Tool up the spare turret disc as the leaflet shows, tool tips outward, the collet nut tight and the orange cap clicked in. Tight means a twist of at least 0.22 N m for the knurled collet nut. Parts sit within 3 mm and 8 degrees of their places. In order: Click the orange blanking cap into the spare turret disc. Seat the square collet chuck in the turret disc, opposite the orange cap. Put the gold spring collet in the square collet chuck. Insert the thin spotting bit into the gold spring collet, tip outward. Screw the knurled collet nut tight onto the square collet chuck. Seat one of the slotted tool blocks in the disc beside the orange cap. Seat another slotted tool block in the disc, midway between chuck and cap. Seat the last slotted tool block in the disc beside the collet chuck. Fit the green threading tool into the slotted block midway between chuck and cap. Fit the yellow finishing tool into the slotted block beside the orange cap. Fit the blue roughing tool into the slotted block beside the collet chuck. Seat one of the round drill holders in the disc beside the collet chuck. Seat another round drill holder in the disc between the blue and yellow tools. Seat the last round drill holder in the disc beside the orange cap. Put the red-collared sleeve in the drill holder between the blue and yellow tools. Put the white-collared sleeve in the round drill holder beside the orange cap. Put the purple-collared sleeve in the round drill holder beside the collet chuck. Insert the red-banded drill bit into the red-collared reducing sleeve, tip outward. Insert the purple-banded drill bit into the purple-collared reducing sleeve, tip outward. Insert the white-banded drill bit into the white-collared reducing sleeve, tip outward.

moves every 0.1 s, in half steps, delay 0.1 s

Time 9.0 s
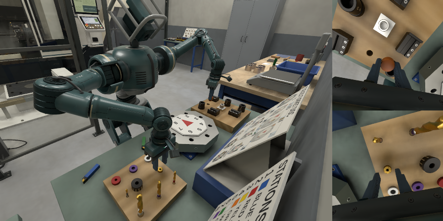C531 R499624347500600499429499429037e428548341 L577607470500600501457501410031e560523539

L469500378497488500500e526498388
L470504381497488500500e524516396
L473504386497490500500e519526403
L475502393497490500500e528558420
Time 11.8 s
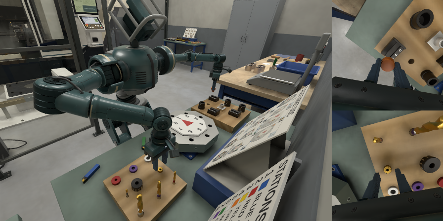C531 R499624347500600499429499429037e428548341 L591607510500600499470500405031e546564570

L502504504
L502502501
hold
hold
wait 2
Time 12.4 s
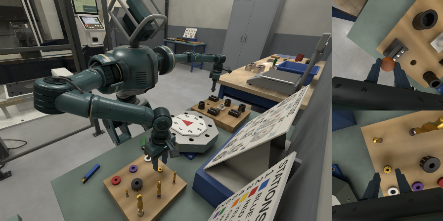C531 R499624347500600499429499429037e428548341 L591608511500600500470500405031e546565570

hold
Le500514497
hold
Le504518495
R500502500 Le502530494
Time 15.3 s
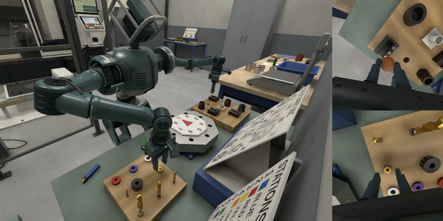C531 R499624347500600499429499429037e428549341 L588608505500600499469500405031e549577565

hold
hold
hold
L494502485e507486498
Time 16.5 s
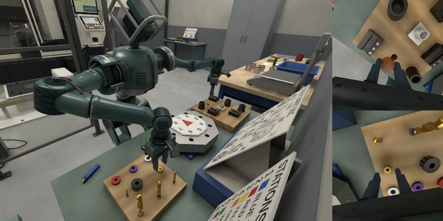C531 R499624347500600499429499429037e428548341 L584609494501600500470500405031e555579559

hold
hold
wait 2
Le499516494
hold
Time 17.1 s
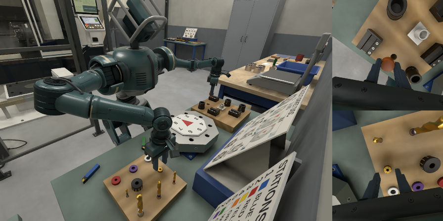C531 R499624347500600499429499429037e428549341 L584609494501600500470500405031e555578559

hold
hold
L492500481
L484500462e519514469
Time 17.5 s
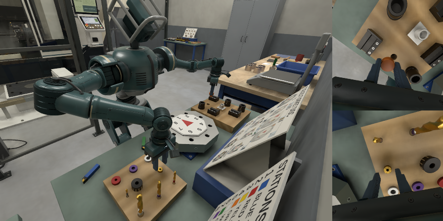C531 R499624347500600499429499429037e428549341 L584609494501600500470500405031e555580558

L479498450e526506462
L477498448e526502462
L481500457e521502468
L487500469e514500476
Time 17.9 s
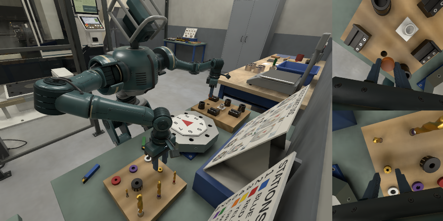C531 R499624347500600499429499429037e428549341 L580609484501600500470500405031e560582551

L492500481499502502500e508498486
L495500491e505494494
Le502494501
hold
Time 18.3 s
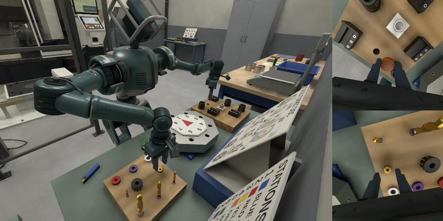C531 R499624347500600499429499429037e428549341 L578609479500600500469500405031e562582547

hold
L498486486e510496485
L493474467500498500500e522490466
L486476435e534490435
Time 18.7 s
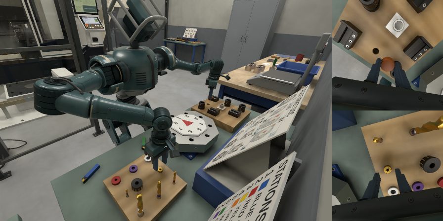C531 R499624347500600499429499429037e428549341 L578608478500600500469500405031e563581547

L477488407500498500500e540488409
L471498385e540476399
L469504375499498502500e535462395
L469506375e526454393
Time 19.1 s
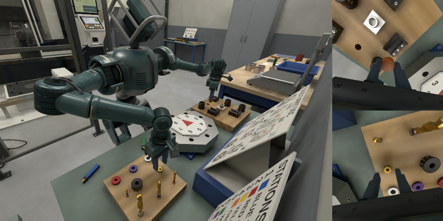C531 R499624347500600499429499429037e428549341 L574605459500600500471500404031e571578529

L470508374497496500500e516452393
L470508374e504466386
L472508378498498499500e493484384
L475510393
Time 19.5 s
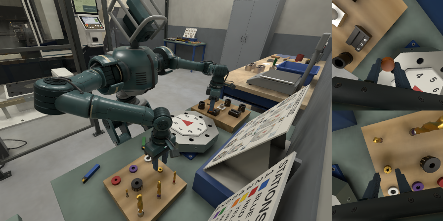C531 R499624347500600499429499429037e428549341 L567606429500600501473500404031e575568499

L477512413497498500500
L485512439
L490514464
L497514482
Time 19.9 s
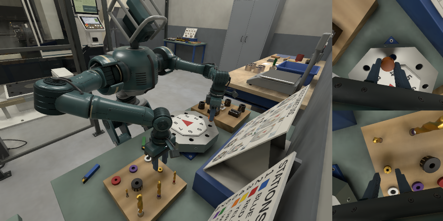C531 R499624347500600499429499429037e428549341 L564608413500600500474500403031e572569487

L499510492
L500506497
hold
hold
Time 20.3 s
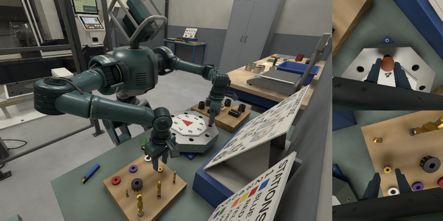C531 R499624347500600499429499429037e428549341 L563610411500600499474499403031e571570484

hold
L500508503
L502518501501502498500
L502520501
L500518500
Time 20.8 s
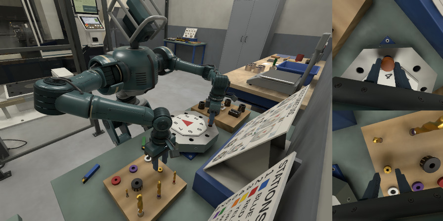C531 R499624347500600499429499429037e428549341 L563612411500600500474500404031e571571485

L500518500
L500522500
L500518500
L500518500
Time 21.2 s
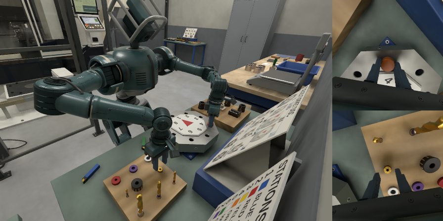C531 R499624347500600499429499429037e428549341 L563616411501600500473500404031e571573485

L500522500
L499524502502500501500
hold
L499522502
L500514503
L500504503
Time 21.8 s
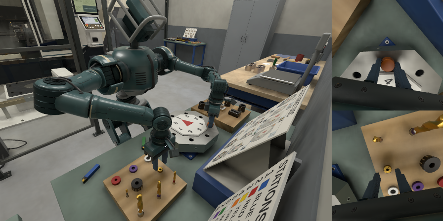C531 R499624347500600499429499429037e428549341 L563616411501600499473500404031e571573485

L500498503
L500494500
hold
hold
hold
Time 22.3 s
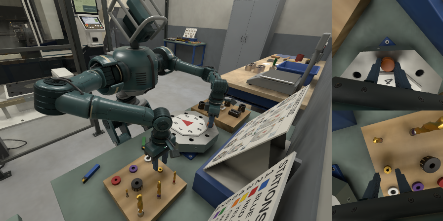C531 R499624347500600499429499429037e428549341 L563616411501600500473500404031e571573485

L502494501502500501529
hold
L499496502
hold
hold
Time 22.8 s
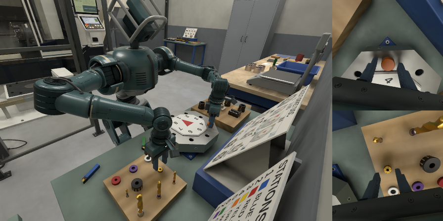C531 R499624347500600499429499429037e428549341 L564615411500600500473500404057e571572485

hold
L500490500
L500472500
L508460512498494499500
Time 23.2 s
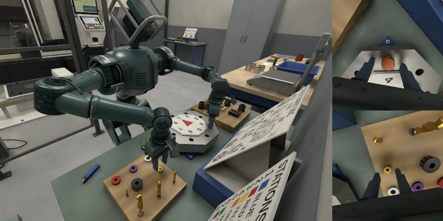C531 R499624347500600499429499429037e428549341 L563615411500600500473500404060e571572485

L521460535500482500500
L538470561500468500500e519482559
L552486585500454500500
L559498599500446500500
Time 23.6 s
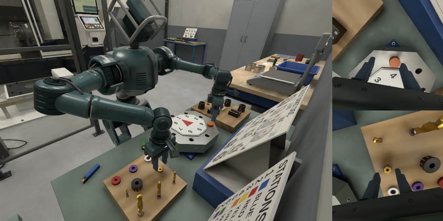C531 R499624347500600499429499429037e428549341 L568607418500600500486500401060e574569491

L563504604502444501500
L563506604502444501500
L563506604500444500500
L564504602500444500500e489490597
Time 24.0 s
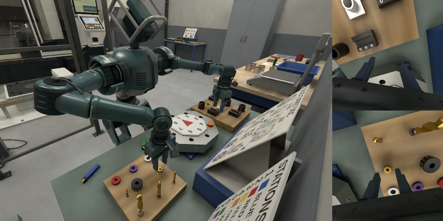C531 R499624347500600499429499429037e428549341 L580607440500600500527500404060e575569514

L563504601503444500500
L554506592503450500500
L545510575500464500500
L533510555500478500500
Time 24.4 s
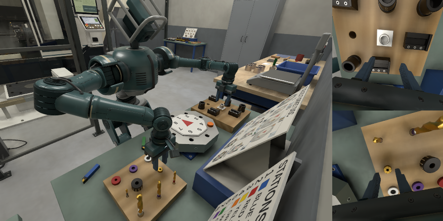C531 R499624347500600499429499429037e428549341 L593608462500600500563500422060e572568533

L521510535
L511512519
L504512508
L502508501
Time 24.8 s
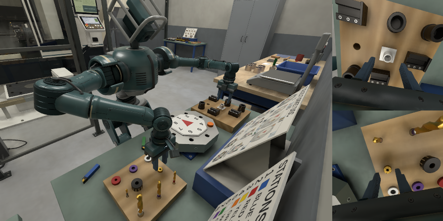C531 R499624347500600499429499429037e428549341 L598611471500600500570500429060e569568539

L500502500500500500500
L500500500
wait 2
L501518498
L501536498
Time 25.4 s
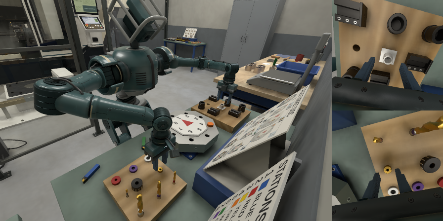C531 R499624347500600499429499429037e428549341 L598612471500600500570500429060e569568540

L500548500
L500550500
L500542500
L500528500
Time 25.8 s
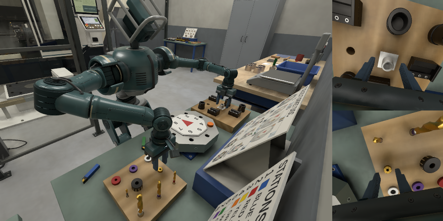C531 R499624347500600499429499429037e428549341 L598621471500600500570500429060e569571540

L500516500
L500510500
hold
hold
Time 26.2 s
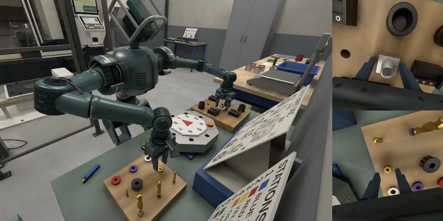C531 R499624347500600499429499429037e428549341 L598625471500600500570500429060e568573540

hold
L500500500500500500460
L500500500500500500460
L500500500500500500460
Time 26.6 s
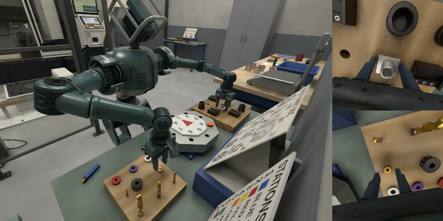C531 R499624347500600499429499429037e428549341 L598625471500600500570500429053e568573540

L500500500500500500460
L500500500500500500490
L500500500500500500490
L500488500500500500490
L500470500
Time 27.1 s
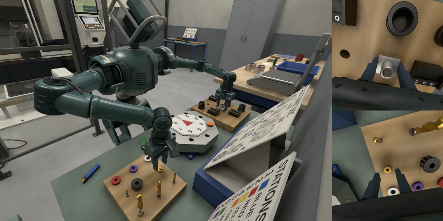C531 R499624347500600499429499429037e428549341 L598625471500600500570500429046e568573540

L501448498
L501432498
L489428491501502498500
L467426477500510500500e508476486
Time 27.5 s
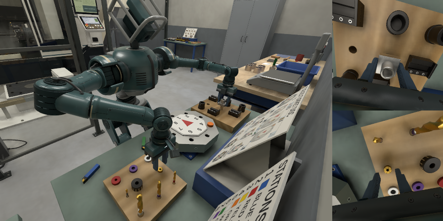C531 R499624347500600499429499429037e428549341 L598612470500600500570500428046e569569539

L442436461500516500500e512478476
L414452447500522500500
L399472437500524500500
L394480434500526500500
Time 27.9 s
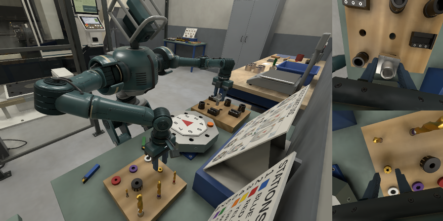C531 R499624347500600499429499429037e428549341 L584603461500600500560500420046e571567534

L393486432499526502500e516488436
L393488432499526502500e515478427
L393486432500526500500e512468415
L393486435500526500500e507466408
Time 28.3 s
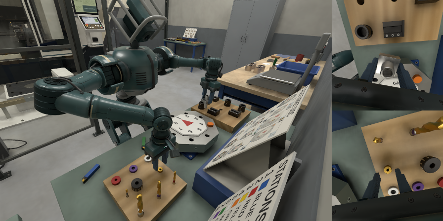C531 R499624347500600499429499429037e428548341 L561600446501600500543500410046e575564520

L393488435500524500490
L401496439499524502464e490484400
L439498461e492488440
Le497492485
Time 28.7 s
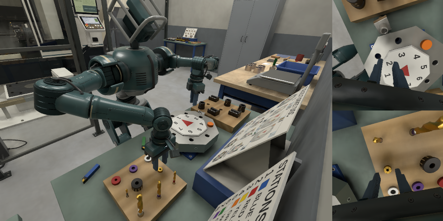C531 R499624347500600499429499429037e428549341 L540598432501600500526500404020e575559499

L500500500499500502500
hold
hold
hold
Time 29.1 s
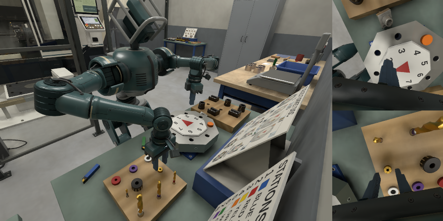C531 R499624347500600499429499429037e428549341 L539598432501600500526500403000e575558496

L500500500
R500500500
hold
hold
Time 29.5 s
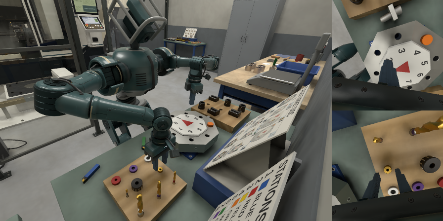C531 R499624347500600499429499429037e428549341 L539598432501600500526500404000e575558496

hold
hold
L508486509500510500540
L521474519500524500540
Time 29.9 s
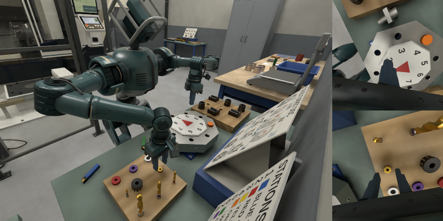C531 R499624347500600499429499429037e428549341 L539598432501600500525500403000e575558496

L535478533500548500540e506478551
L546490545500570500540e504482565
L554500554500584500540e503500574
L556506555501588498540
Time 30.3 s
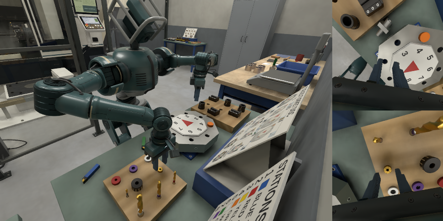C531 R499624347500600499429499429037e428549341 L547594440501600499485499401029e576555506

L553510552501578498536
L546512545502562501500
L535514533502536501500
L524516522501514498500
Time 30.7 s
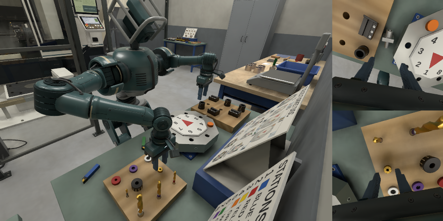C531 R499624347500600499429499429037e428549341 L558596451500600500438500422065e575558521

L511512512
L503510505500500500500
L502506501
hold
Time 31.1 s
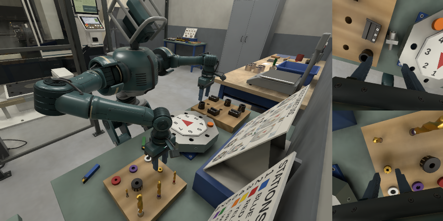C531 R499624347500600499429499429037e428549341 L560599453500600500435500424070e574560525

hold
hold
R499480504502500497526 L496514499494498495460
R500456510507498495500 L492528501486496489460
R498426522517494488500 L489540504482494483463
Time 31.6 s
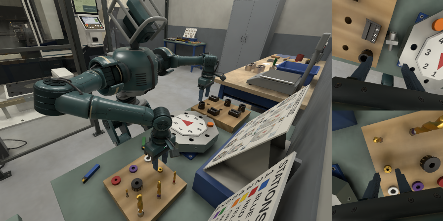C531 R499622347501600500429501429037e427549341 L560600453502600498436500423066e574560526

R497404533528492481500 L490544503481494482500
R494388539534492476500 L489542501480494484500
R493380543537492473500 L489538501480494484500
R494376546538490472500e454492512 L492530501484496488500
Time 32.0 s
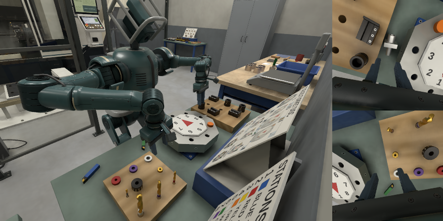C531 R498603354513597518434522428052e417548342 L558609453515598485439497421030e572564533

R494374546538490472500 L494520501491498493500
R494374546538492472500 L497510500494498495500
R493378543535492472500 L497506500
R494394536529492477500 L497504500498500499500
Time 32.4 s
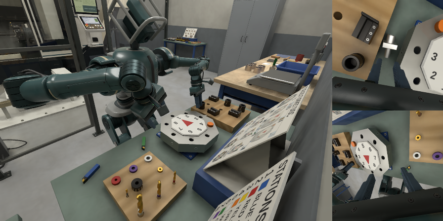C531 R497576364530584545447554435063e408547344 L557614454523595477441495419029e571567536

R495416529521494483500 L500502500
R497444520512498492500
R497466513505500497500e500488503
R498482509
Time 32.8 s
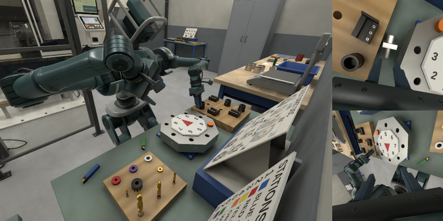C531 R495557370538571559457570443063e406547345 L556614454523594477441495419029e571567536

R499492507
hold
hold
R500500500
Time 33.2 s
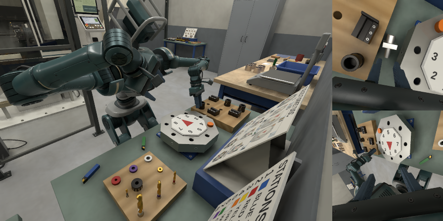C531 R495555371538571559458571443063e406545345 L556614454523594477441495419029e571567536

hold
L501502498
L504516495
L506532492
L510542490500498500500e501512493
L510546490e501514493
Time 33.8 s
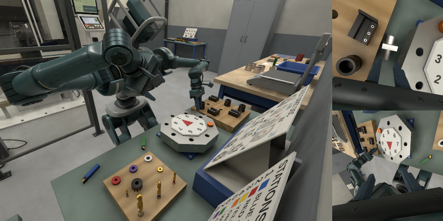C531 R495555371538571559458571443063e406545345 L558619452523594477441495419029e571569536

L509546489e500516490
L509544489
L510542490
L510540490
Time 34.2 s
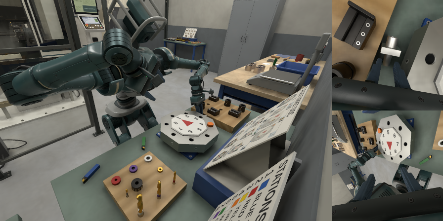C531 R495555371538571559458571443063e406545345 L560628450524594477442495419029e571572534

L508532493
L505522494
L502514497
L502508497
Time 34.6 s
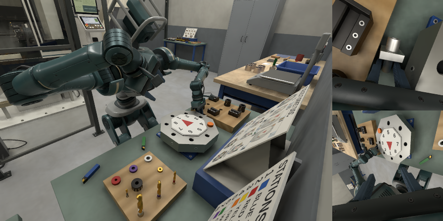C531 R495555371538571559458571443063e406545345 L562635448524594477442495419029e571575533

hold
hold
hold
L500500500500500500472
hold
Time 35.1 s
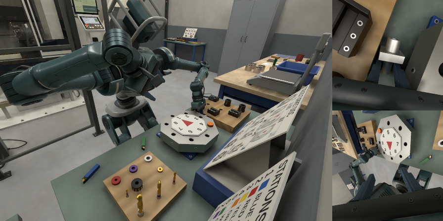C531 R495555371538571559458571443063e406545345 L562635448524594477442495419029e571576532

hold
hold
L500490500
L500474500
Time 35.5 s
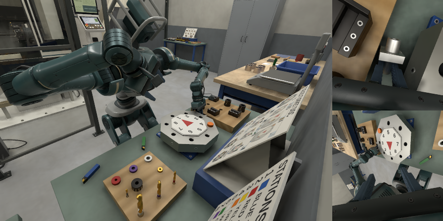C531 R495555371538571559458571443063e406545345 L562635448523595477442495419020e571576532

L501456498500500500500
L500448500
L500444500
L500442500
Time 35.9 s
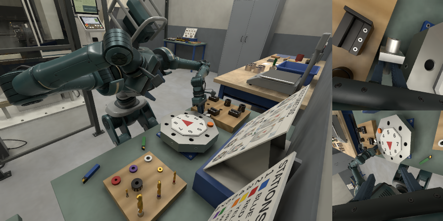C531 R495555371538571559458571443063e406545345 L562627448523595478442495419020e571573532

L500434497500508500500
L498418496499522504500e501460508
L497400495498536506500e499454514
Re500500500 L492382491497546507500e498454512
